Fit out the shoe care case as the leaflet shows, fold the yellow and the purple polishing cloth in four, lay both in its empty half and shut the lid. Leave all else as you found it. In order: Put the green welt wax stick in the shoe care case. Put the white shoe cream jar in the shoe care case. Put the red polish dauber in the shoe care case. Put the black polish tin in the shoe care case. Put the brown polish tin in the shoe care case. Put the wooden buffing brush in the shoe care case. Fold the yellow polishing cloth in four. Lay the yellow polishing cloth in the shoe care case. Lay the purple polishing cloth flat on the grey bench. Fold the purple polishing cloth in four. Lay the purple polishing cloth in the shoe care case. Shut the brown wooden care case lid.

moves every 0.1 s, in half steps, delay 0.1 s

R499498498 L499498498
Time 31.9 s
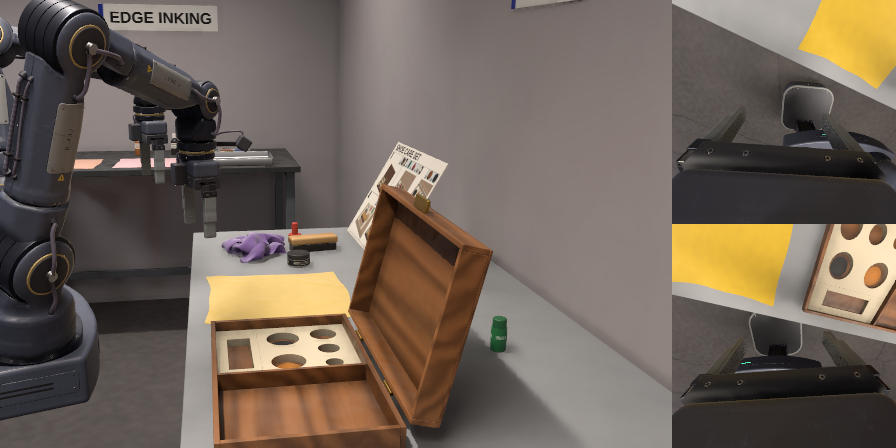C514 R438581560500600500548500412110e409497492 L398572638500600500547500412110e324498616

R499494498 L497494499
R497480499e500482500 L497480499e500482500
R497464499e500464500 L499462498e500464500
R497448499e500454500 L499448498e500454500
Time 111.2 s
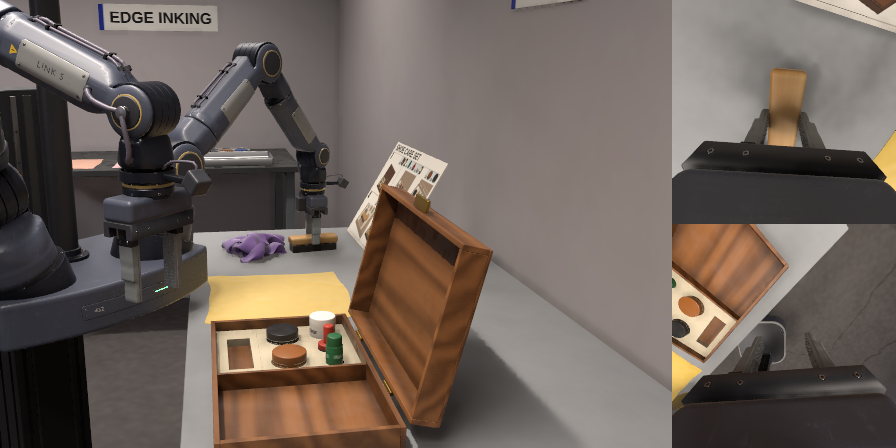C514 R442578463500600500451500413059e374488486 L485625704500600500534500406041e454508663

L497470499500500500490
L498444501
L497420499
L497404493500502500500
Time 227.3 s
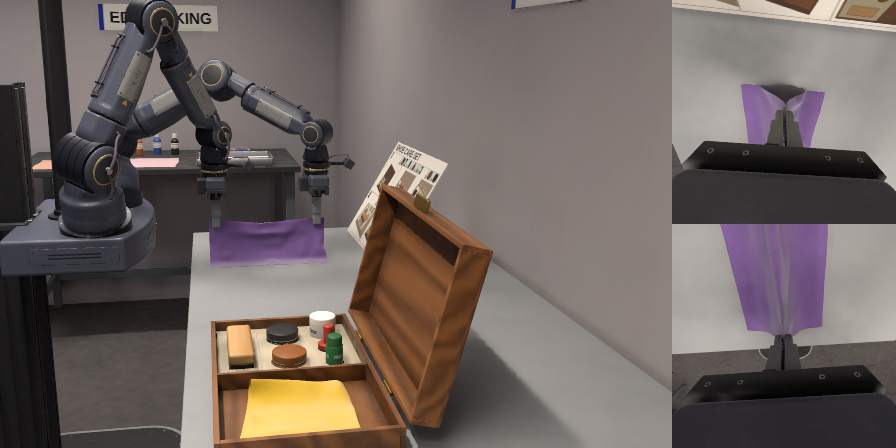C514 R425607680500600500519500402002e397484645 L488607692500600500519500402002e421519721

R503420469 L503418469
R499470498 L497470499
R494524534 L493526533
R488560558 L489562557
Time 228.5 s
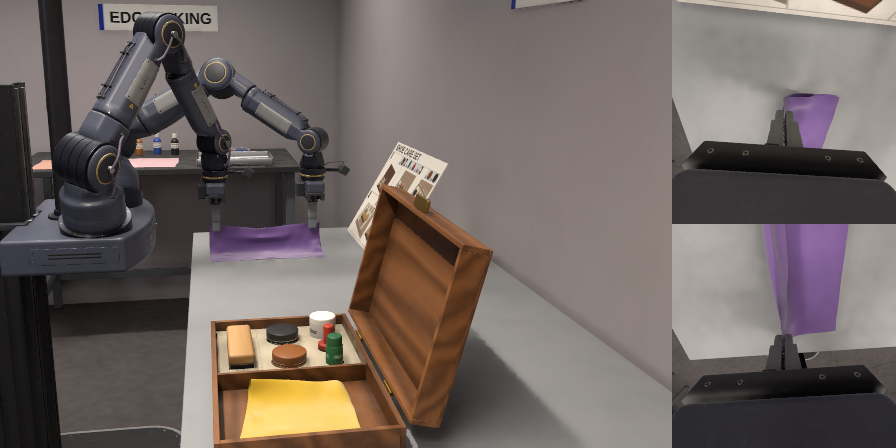C514 R422618699500600500519500402002e399493664 L484618711499600500519500402002e421519733

R489542545 L489542545
R491534538 L491534538
R493526528 L492526531
R495514515 L496514517
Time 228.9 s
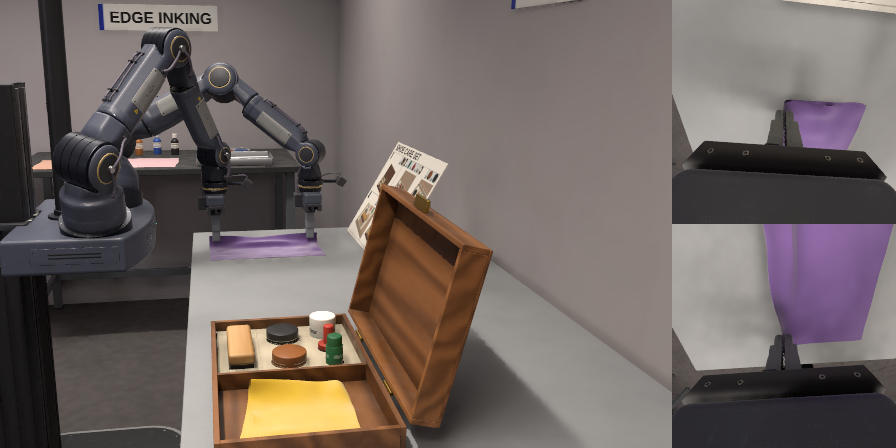C514 R420627709500600500519500402002e399500674 L482627721499600500519500402002e422522738

hold
hold
hold
hold
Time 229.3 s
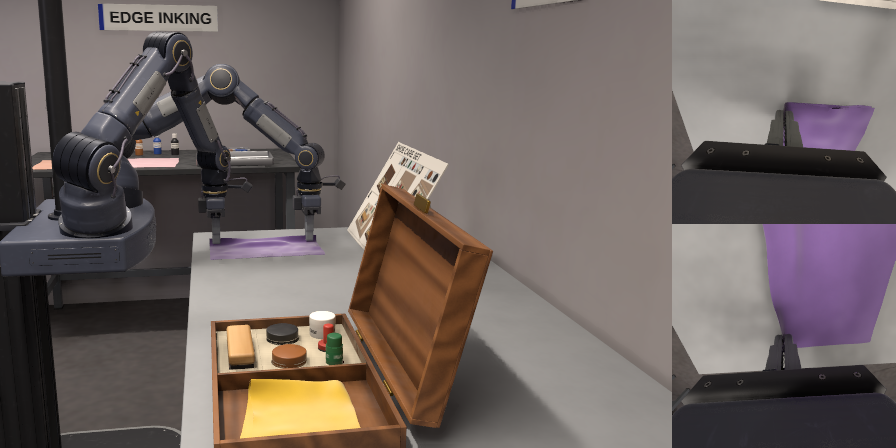C514 R419629711500600500519500402002e399502676 L482629723499600500519500402002e422523739

hold
R499500496
L499498496
hold
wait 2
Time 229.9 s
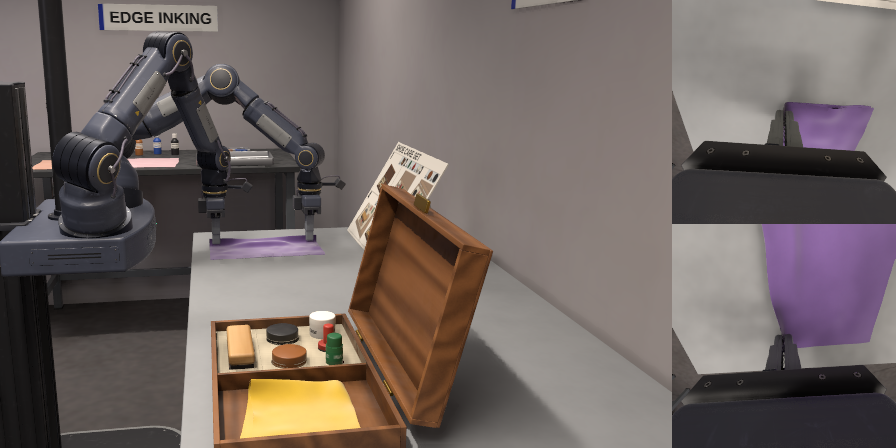C514 R419629710500600500519500402002e400502676 L482629723499600500519500402002e422523739

R499498498500500500520 L497498499500500500520
hold
hold
hold
hold
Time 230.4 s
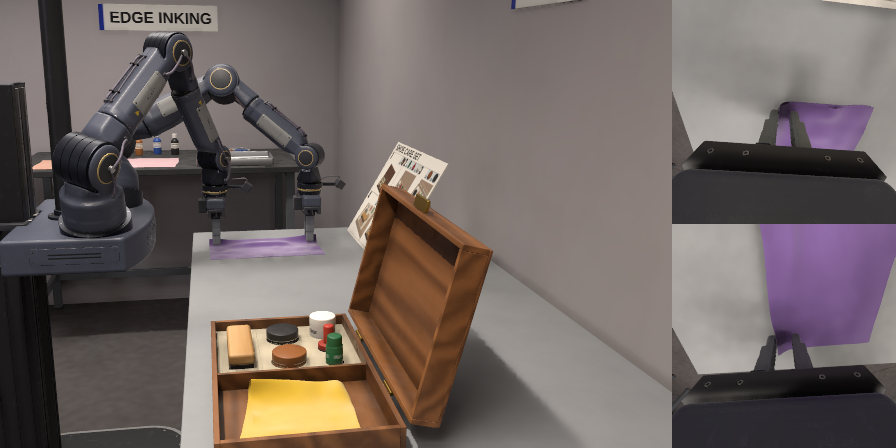C514 R419629710500600500519500402022e400502676 L482629723499600500519500402022e422523739

hold
R498496501 L497496499
R497482503 L497482503
R498466505502498499500 L496464506
R500450506501496497500 L495448508500504500500
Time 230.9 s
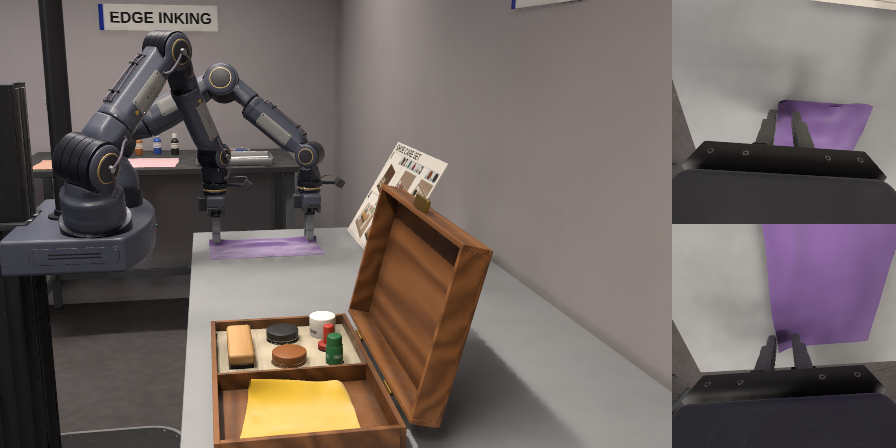C514 R419626711500600500519500402022e399501676 L482627723499600500519500402022e421522740

R504444505499490498500 L490444508500512500500
R521448492500472500500 L479448506500528500500
R536462476500456500500 L467460497500544500500
R548474463500444500500 L460472491500556500500
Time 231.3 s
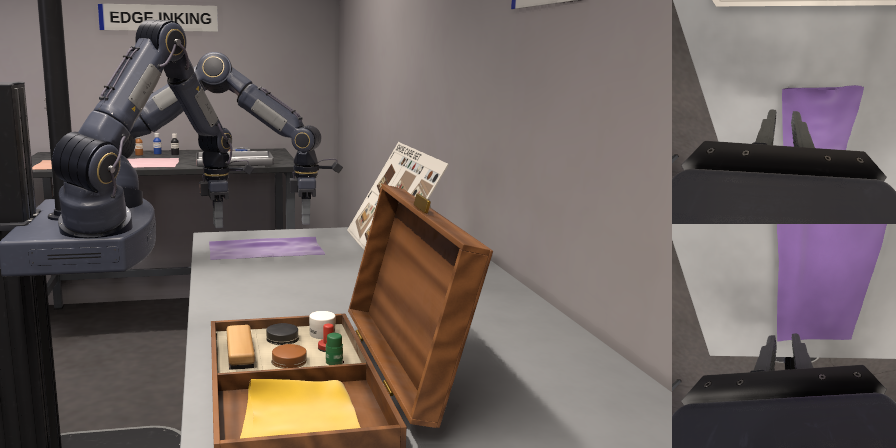C514 R422616711500600500533500406022e398496670 L479616725499600500506500400022e417516742

R547482459500440500500 L457480488500560500500
R550484458500440500500 L455484489500562500500
R550484458500440500500 L455484489500562500500
R551484460500440500500 L455484489500560500500
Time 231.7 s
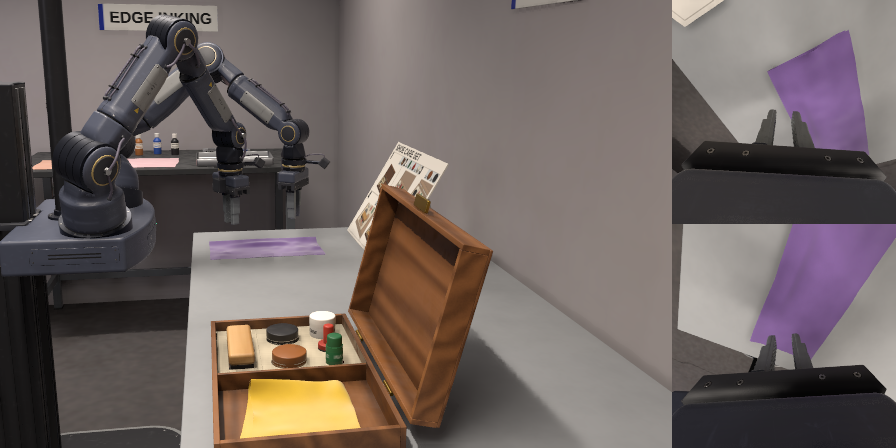C514 R432612703500600500568500427022e406494659 L471612723500600500464500407022e411509746

R553484459500438500500 L455484487500562500500
R550484458500438500500 L455484489500562500500
R550484458500438500500 L457484488500562500500
R550484458499438498500 L456482486498562501500
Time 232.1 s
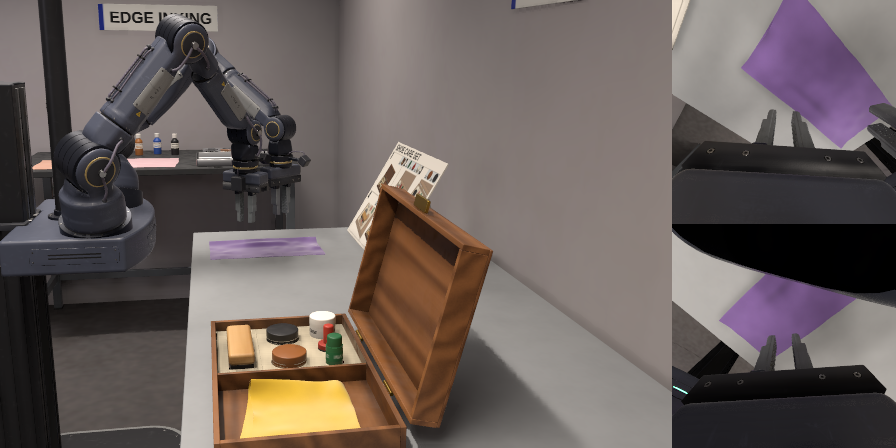C514 R443609694500600501593501463022e414495648 L462609721500600500427500431022e406505750

R551486460499438498500 L457484488498560501500
R545486462500442500500 L458486490500556500500e481492522
R541486466500450500500 L464488490500550500500
R529490474500464500500 L474490493501536502500
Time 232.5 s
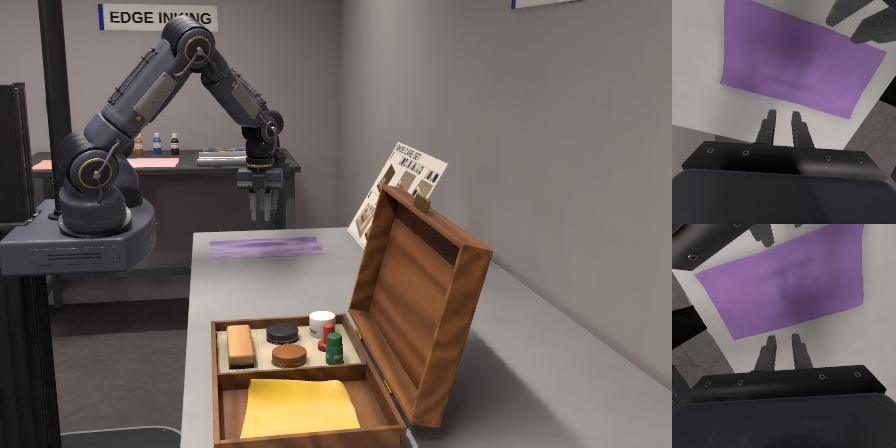C514 R453606686500600500600500504022e420497637 L453606718501600500406500467022e401502754

R518494485500478500500 L483492496500522500500
R508496493500488500500 L489496498500512500500
R503498497
hold
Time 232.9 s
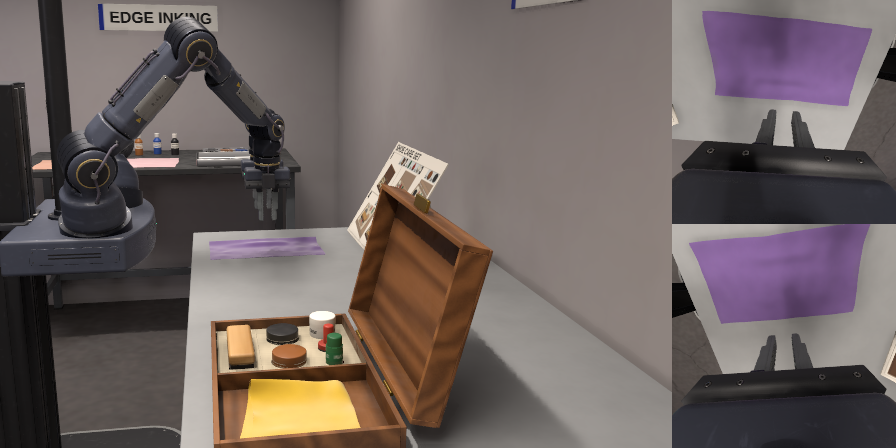C514 R457605684499600500598501519022e422498633 L451605718500600500402500481022e399501755

hold
hold
R497512503500500500540 L499512498500500500540
R495528508500500500540 L499528496500500500540
R495550515500500500540 L500550494500500500540
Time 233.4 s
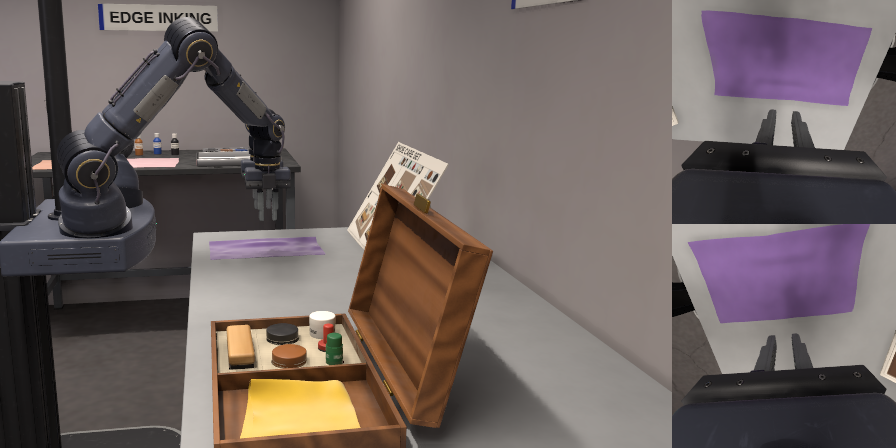C514 R457606684499600500598501519022e422498633 L451606718500600500402500481022e399501755

R494566519501500497540 L501566491500500500540
R495576521501502497540 L501576491500500500533
R495574521499502498540 L502574493
R496562517500500500540 L500564494
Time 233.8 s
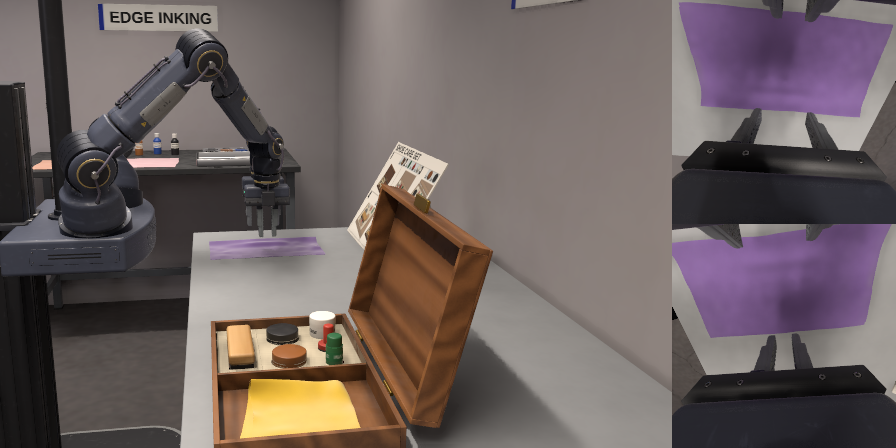C514 R457619687500600500598500519022e427504640 L451619716500600500402500481071e407507753

R495546510500500500540 L500546496
R497532503502500499540 L499530496
R496520501502500499536 L499518498
R499508498 L497508499
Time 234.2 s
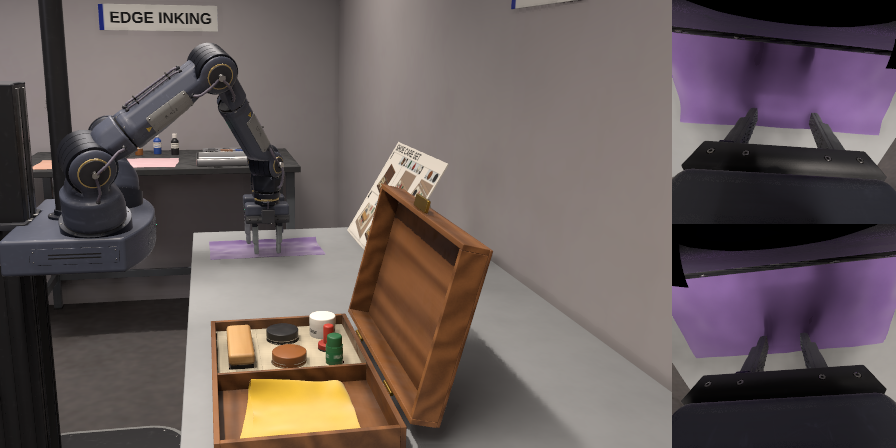C514 R456630690500600500598500519053e431511646 L451630715500600500402500481075e412513751

hold
hold
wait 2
R497506497499500498490 L497506499500500500490
R497506497499500498490 L497506499500500500490
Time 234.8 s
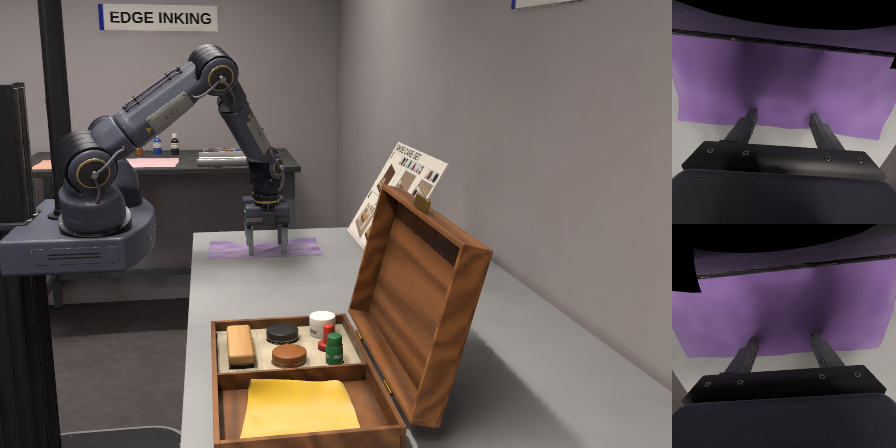C514 R456630690500600501598500519074e431511646 L451630715500600500402500481075e413514751

R497506497500500500490 L497504499501500502490
hold
R497506499500500500490 L496506500500500500490
R497506499499500498490 L496506500500500500490
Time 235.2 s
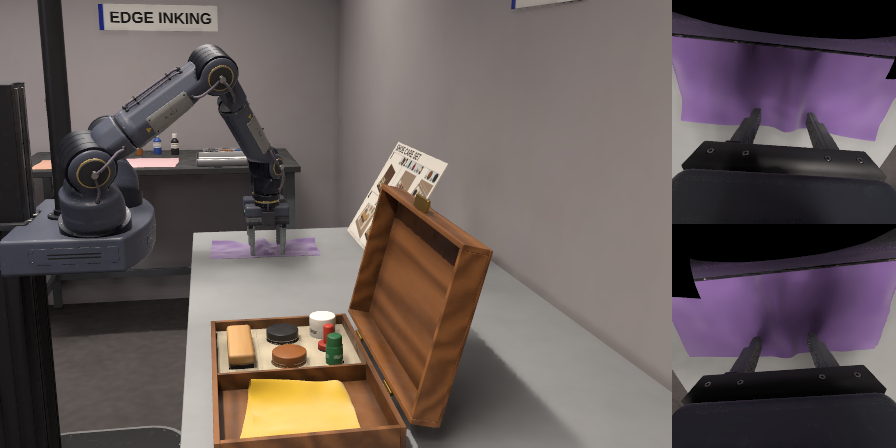C514 R456630690500600501598500519065e431511646 L452630715500600500402500481065e413514751

R497506499500500500490 L496506500501500502490
R497506499500500500490
R499506496500500500490
R497506497500500500490 L496504501500500500490
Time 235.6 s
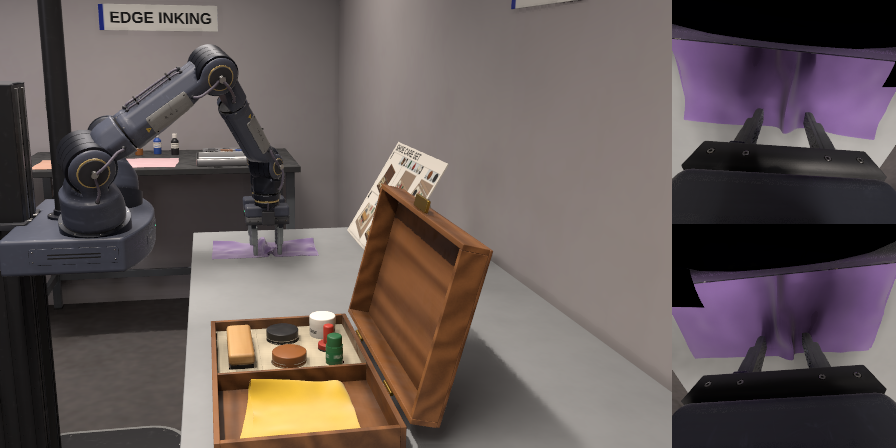C514 R456630690500600500598500519051e431512647 L452630715500600500402500481055e413514751

R497506497500500500490 L496506501500500500490
R497506499500500500490 L496506501500500500490
R497506499500500500490 L496506500500500500490
R499506498500500500490 L496504500501500502490
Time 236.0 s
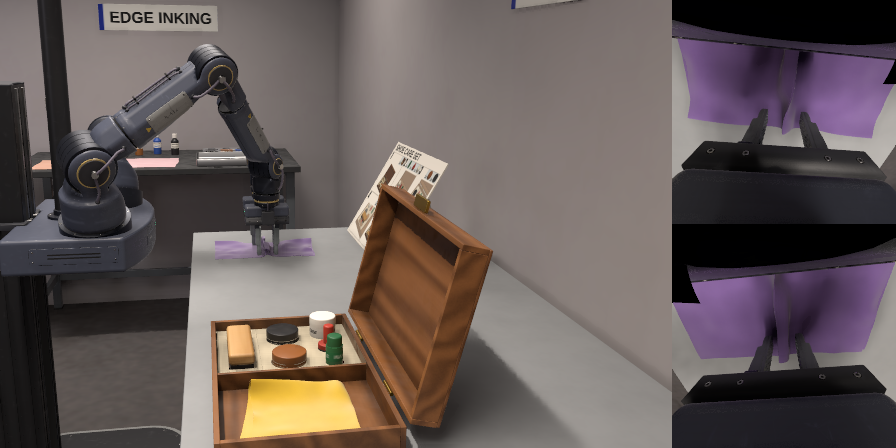C514 R456630690500600500598500519032e431511647 L452630715500600500402500482045e413514751

R499506496500500500490 L498506501501500502490
R497506497500500500490 L498506501500500500490
R497506497500500500492 L496504500500500500490
R497506497500500500494 L496506500500500500490
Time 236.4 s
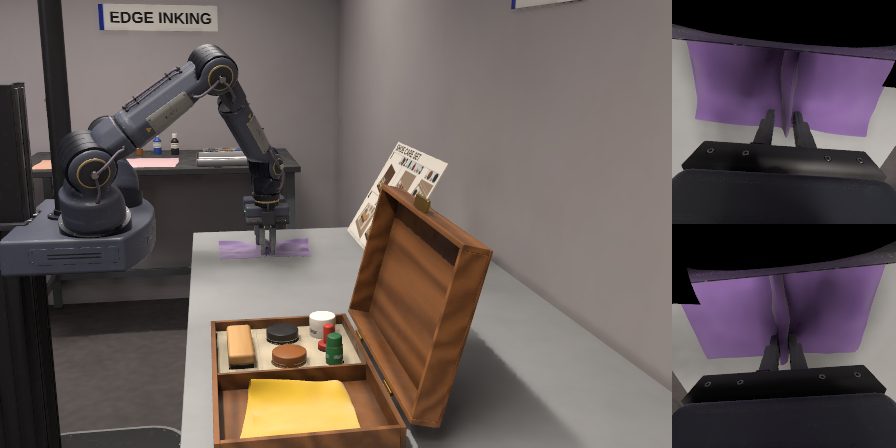C514 R456630690501600500598499519013e431511647 L452630715500600500402500482026e413514751

L496506501501500502492
L496504501501500502492
hold
L496506500500500500495
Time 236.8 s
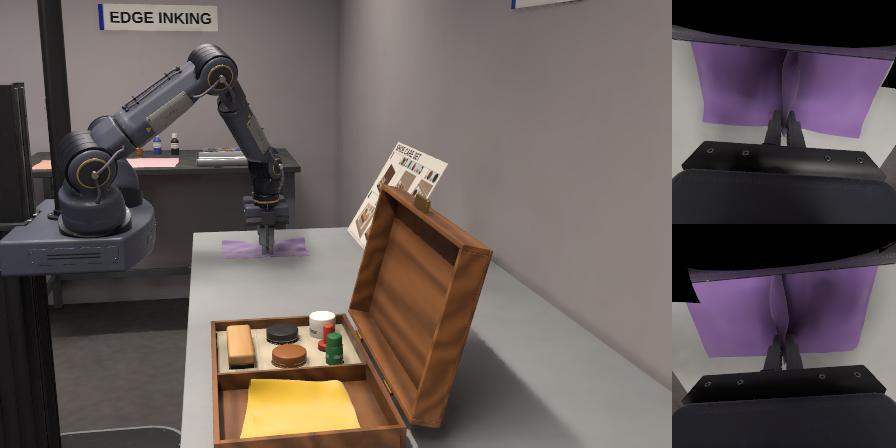C514 R456630690501600500598499519005e431511647 L452630715500600500402500482007e413514751

hold
hold
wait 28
R499490496 L496488501
R499470496 L496470501
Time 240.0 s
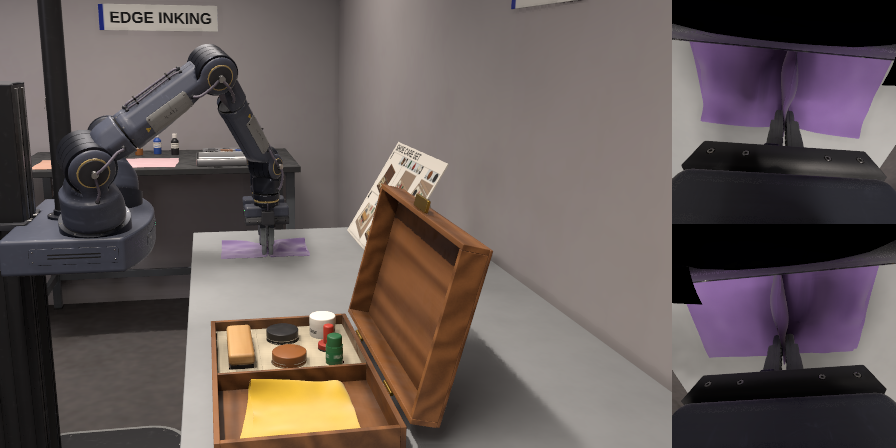C514 R456630690501600500598499519005e431511647 L452630715500600500402500482003e413514751

R497448499500500500495 L498448501500498500500
R497434499 L496434500
R497428499 L497428499
R497428497 L496428500
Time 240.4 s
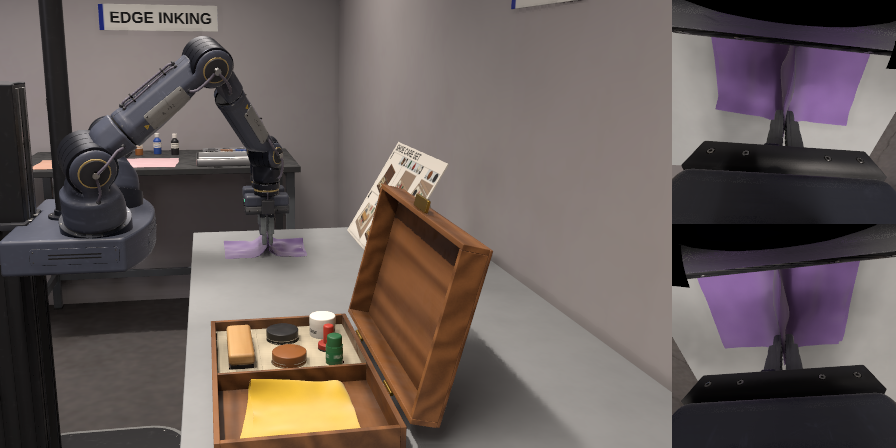C514 R456621690500600500598500519004e428506643 L451621716500600500402500481003e408508752

R489424493 L490424495
R479424489 L478422491
R459422481 L458422484
R436428473 L437428474
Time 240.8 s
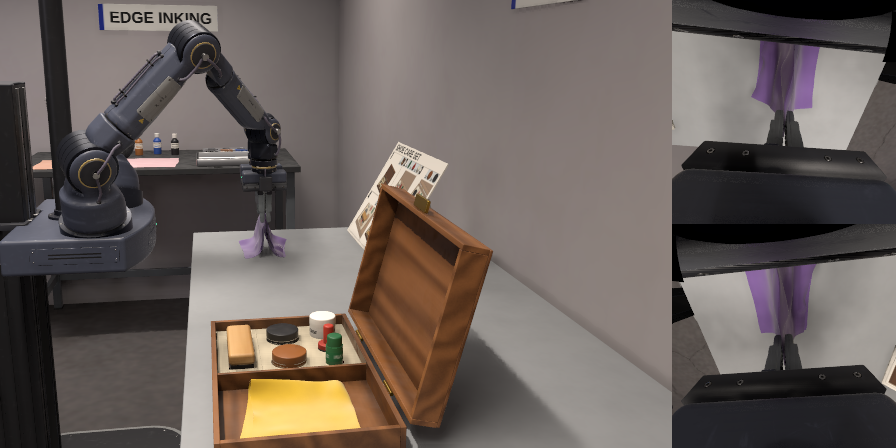C514 R454606689501600500598499519003e421498637 L449606715500600500402500481003e399500753

R414438464498502501500 L414440464e438458500
R398448457 L398448457
R391456453 L391456455
R389460454 L391458455
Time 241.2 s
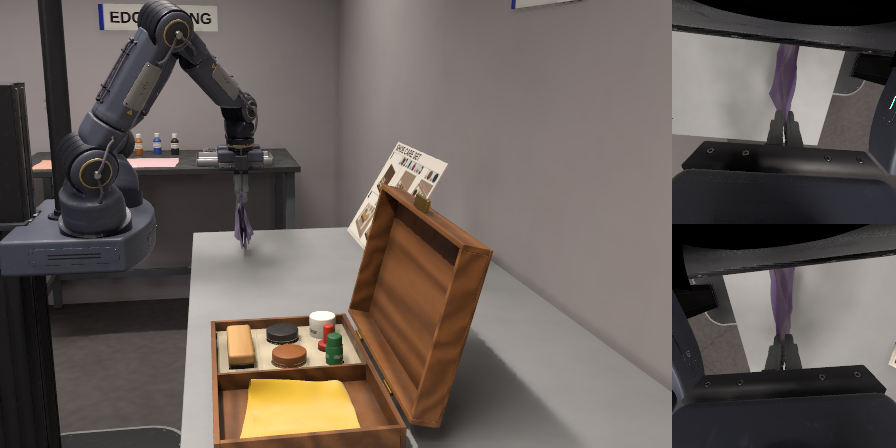C514 R438593683501600500598499518003e408487627 L434593708501600500402501481003e386491753

R398464457 L399464459
R414470464 L412470465501502502500
R439478474 L437478474
R457486482 L458486484
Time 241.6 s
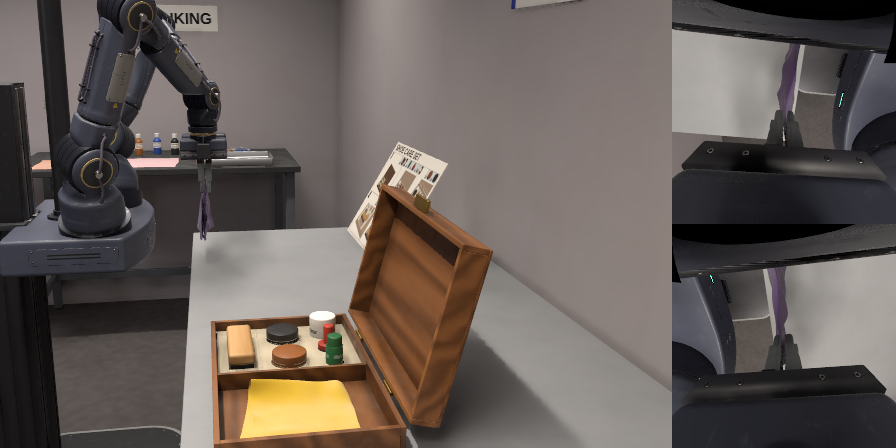C514 R418586674501600500598499518003e393481616 L413585700501600500402501482003e372484751

R478492491 L478492491
hold
hold
hold
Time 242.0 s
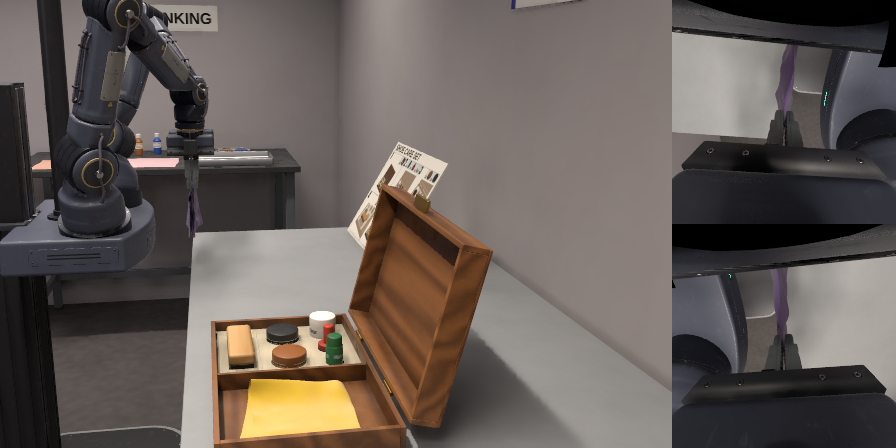C514 R413584672500600500598500518003e389480613 L408583698500600500402500482003e369483751

R499500498
hold
hold
hold
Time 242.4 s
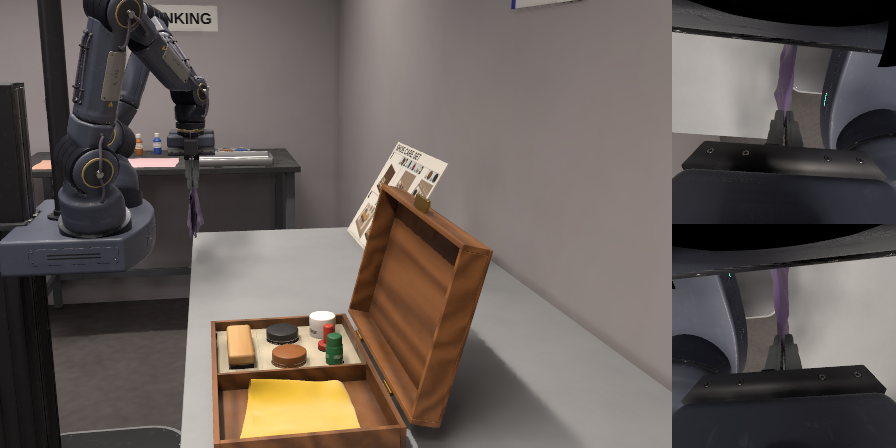C514 R413584672500600500598500518003e389480613 L408584698500600500402500482003e369483751

hold
hold
B500498500
B500494500
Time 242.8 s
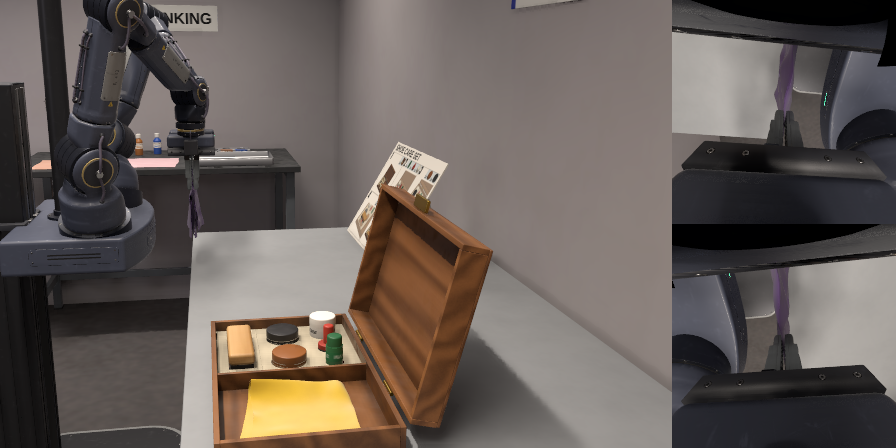C514 R413584672500600500598500518003e389480613 L408584698500600500402500482003e369483751

B499489500
B499483500
B499477500
B499471500
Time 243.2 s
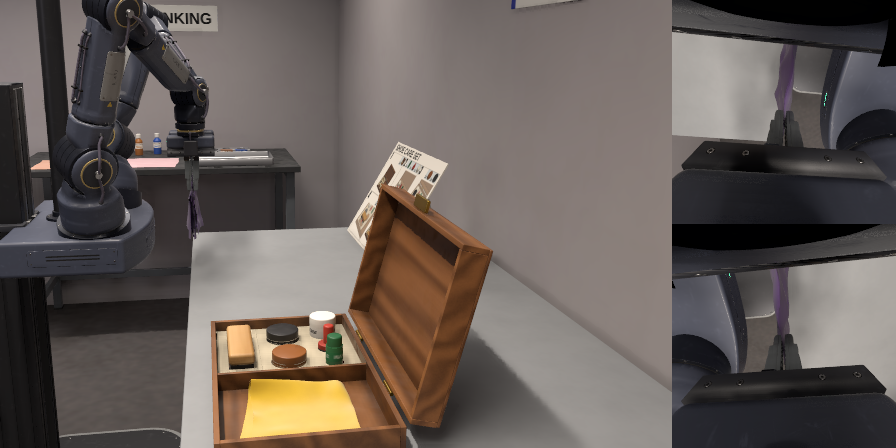C514 R413584668500600500598500518003e389480609 L408584694500600500402500482003e369483747

B498466500
B498461500
B498456500
B498452500
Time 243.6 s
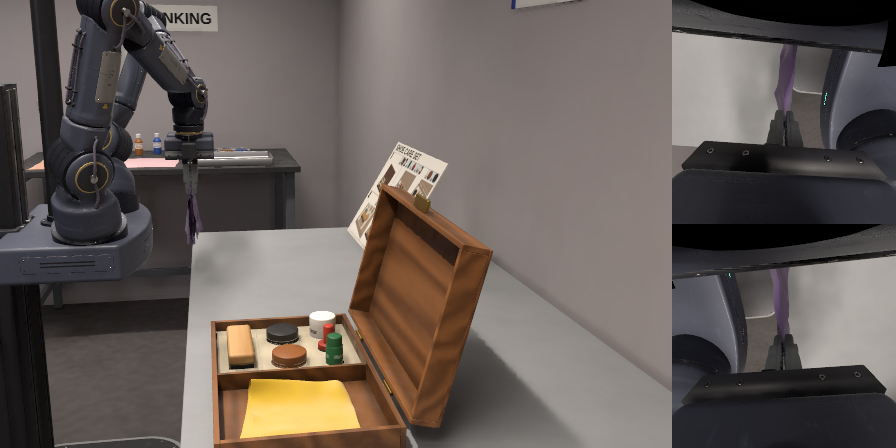C514 R415584655500600500598500518003e391480595 L410584680500600500402500482003e371483733

B497446500
B497443500
B497439499
B497437499
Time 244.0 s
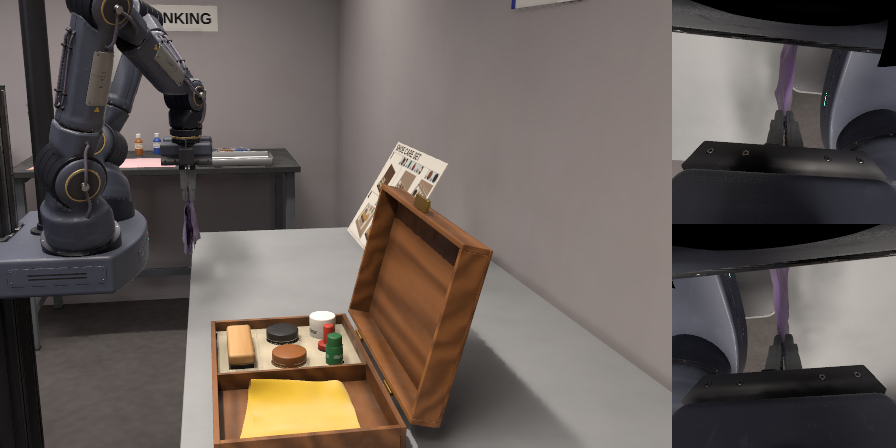C514 R418584633500600500598500518003e394480574 L413584659500600500402500482003e374483712

B496431500
B496429500
B496427500
B496426500
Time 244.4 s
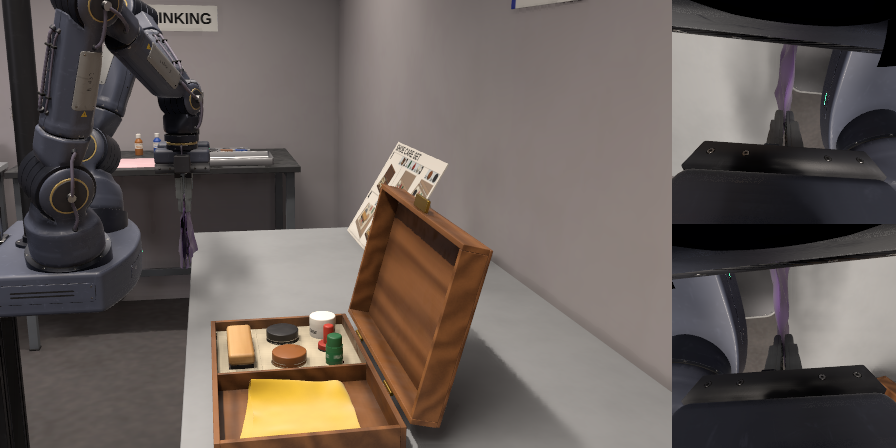C514 R421584606500600500598500518003e397480546 L416584631500600500402500482003e378483684

L499500503 B496423500
B496423500
B496421500
B496421500
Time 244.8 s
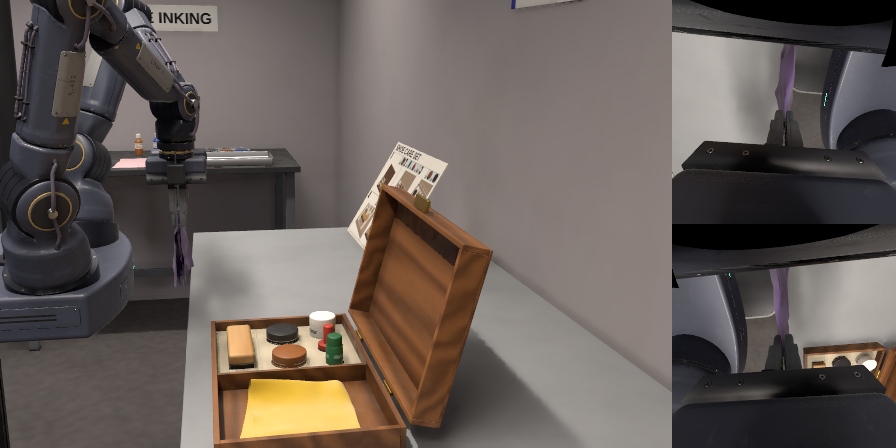C514 R425584575500600500598500518003e401480515 L421584601500600500402500482003e382483653

B496420499
B496421499
B497424500
B497424500
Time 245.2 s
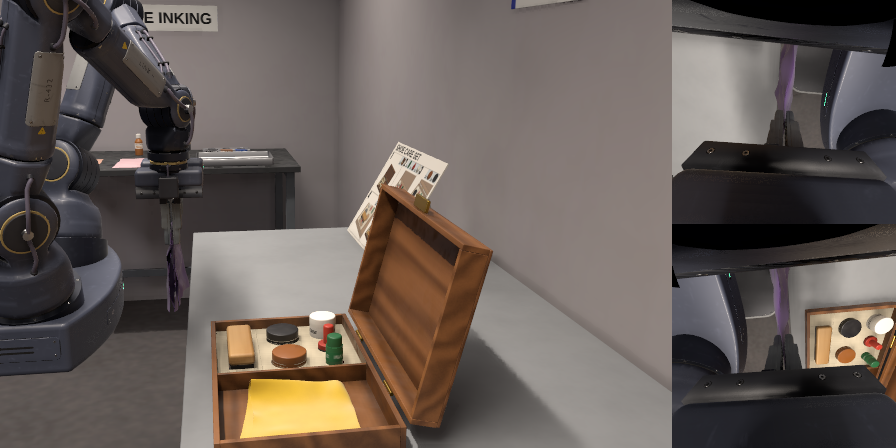C514 R429584542500600500598500518003e405480483 L425584568500600500402500482003e386483621

B496427500
B496427500
B496431500
B497434500
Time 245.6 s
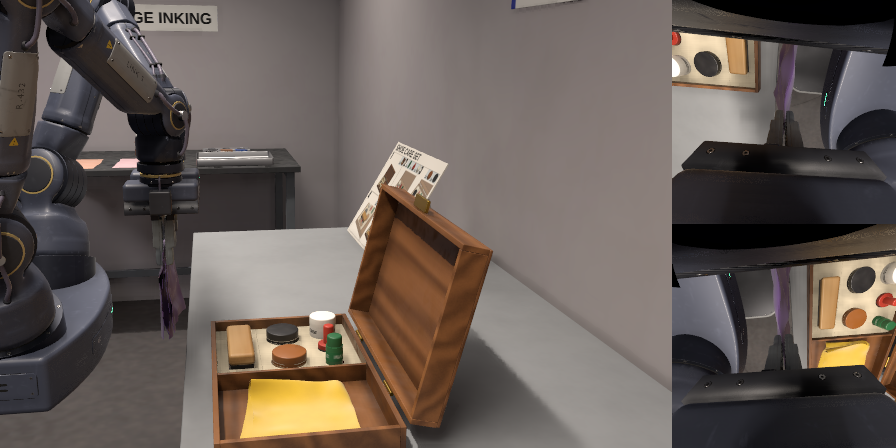C514 R433584512500600500598500518003e409480453 L429584537500600500402500482003e390483591

B497437500
B497440500
B497445499
B497450500
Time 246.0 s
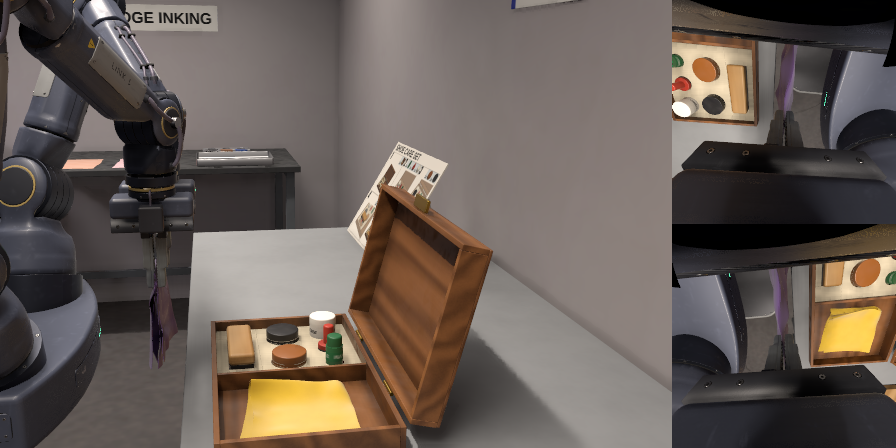C514 R437584485500600500598500518003e413480426 L432584511500600500402500482003e393483565

B498453500
B498458500
B498463500
B498469500
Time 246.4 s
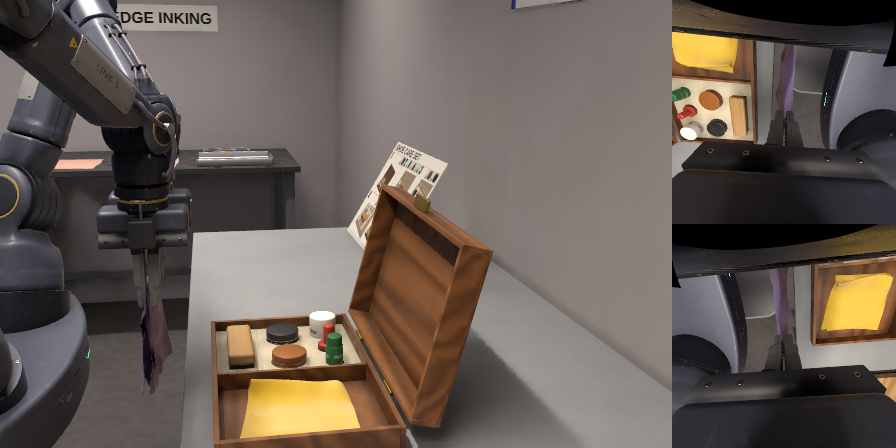C514 R439584466500600500598500518003e415480407 L435584492500600500402500482003e396483545

B499474500
R496498501500500500500 B499479500
B499485500
B500491500
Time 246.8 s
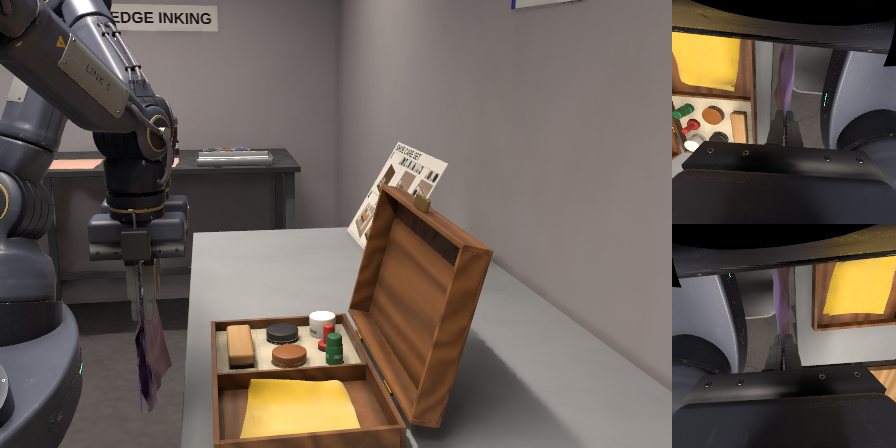C514 R441584455500600500598500518003e416480396 L436584481500600500402500482003e397483534

hold
hold
hold
hold
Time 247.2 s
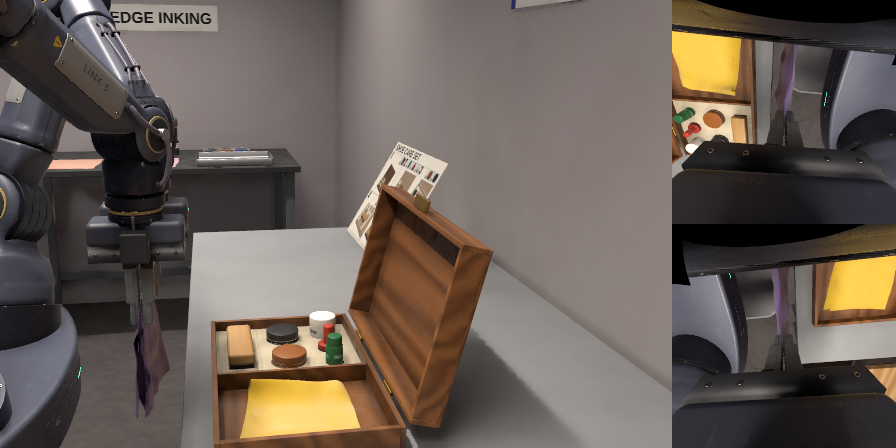C514 R441584453500600500598500518003e417480393 L436584479500600500402500482003e398483532

hold
R499500498
hold
hold
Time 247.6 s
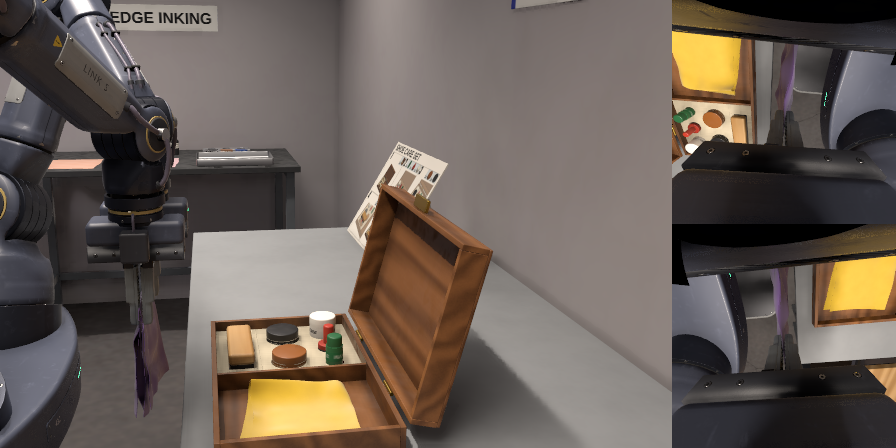C514 R441584453500600500598500518003e417480393 L436584479500600500402500482003e398483532

hold
hold
hold
R496516501 L498516501
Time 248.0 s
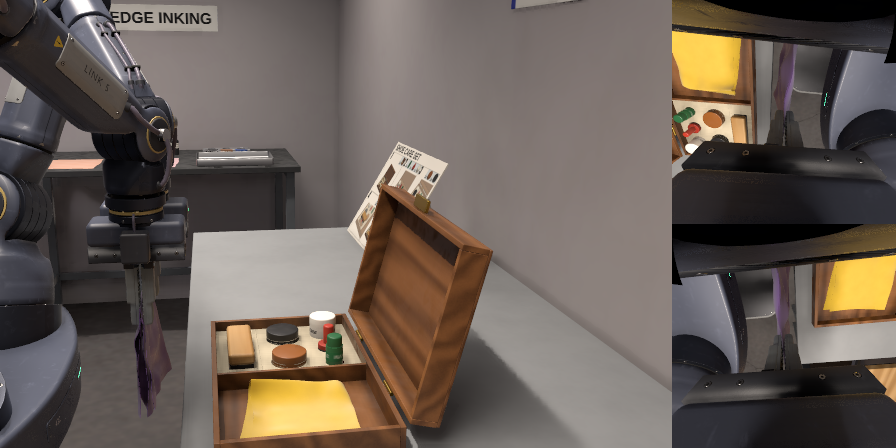C514 R441584453500600500598500518003e417480394 L436584479500600500402500482003e398483532

R497536503 L497536503
R500562506 L500562506
R505576509 L505576509
R530566512 L530566512
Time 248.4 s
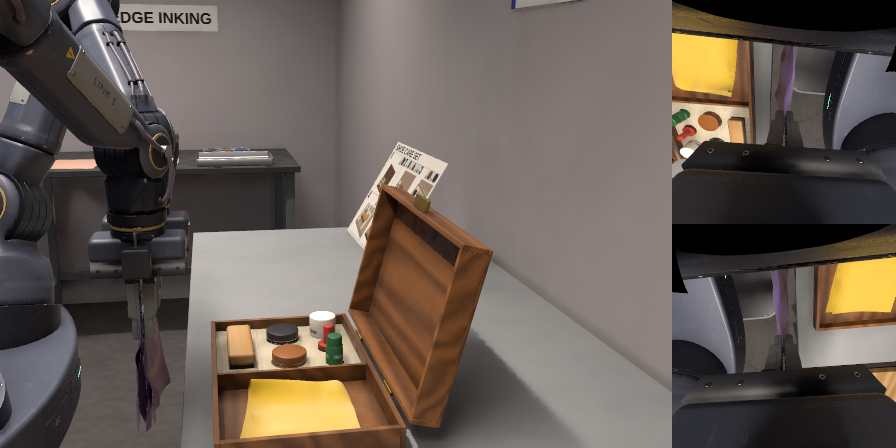C514 R441591454500600500598500518003e421481398 L436591479500600500402500482003e403484531

R559542514 L557544515
R579520517 L578522516
R585508517 L587508516
R587502516 L587500516
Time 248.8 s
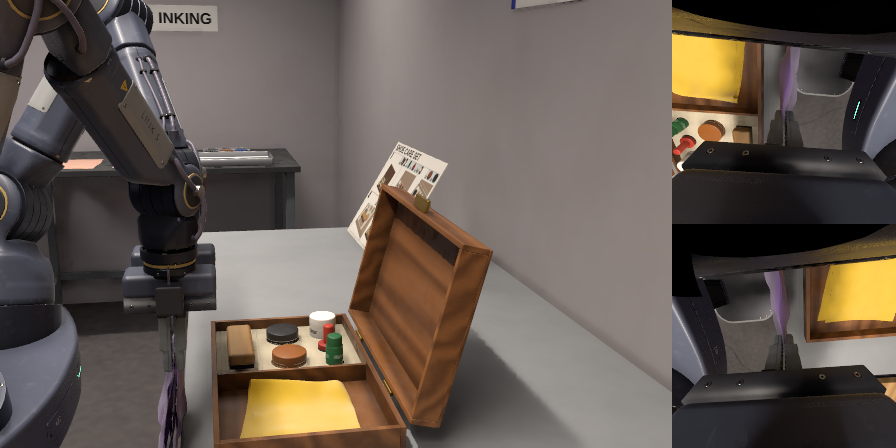C514 R451601457499600500598501518003e433485406 L447601482499600500402499482003e415490530

R585502515 L585502515
R585508515 L585508515
R582514514 L582514514
R576524514 L576524514
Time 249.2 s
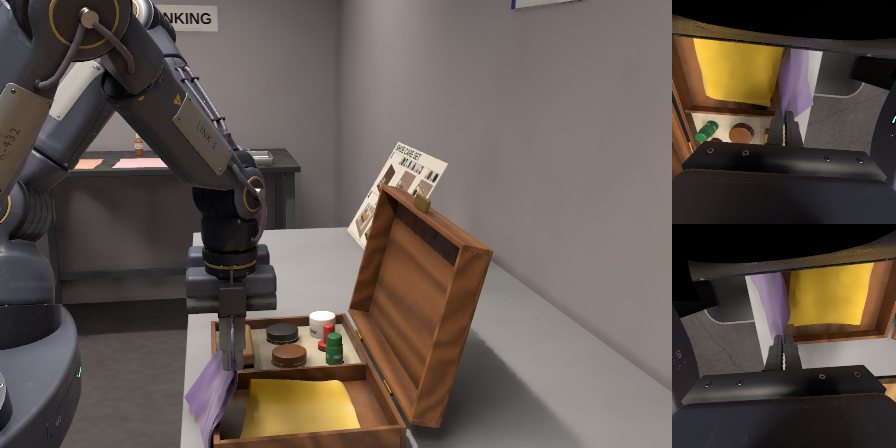C514 R470602460499600500598501518003e442491409 L465602485499600500402499482003e424496531

R569532513 L569532513499500498500
R564538510 L564538512
R559542510 L560540512
R550540509 L548540510
